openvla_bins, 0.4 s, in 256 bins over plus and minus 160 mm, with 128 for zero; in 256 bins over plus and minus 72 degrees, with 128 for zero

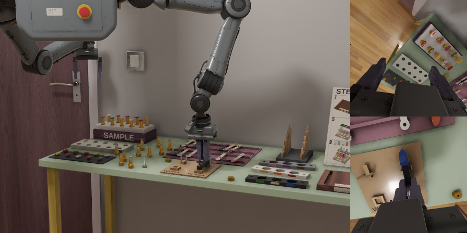R 104 146 2053, 7 96 28, 92 4 -39, 12. L -384 -180 2493, 0 98 19, 99 -2 12, 94. Base. Camera 582, 0 -98 -19

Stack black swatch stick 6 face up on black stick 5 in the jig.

128 136 129 128 128 128 21 128 128 128 128 128 128 255 128 128 128
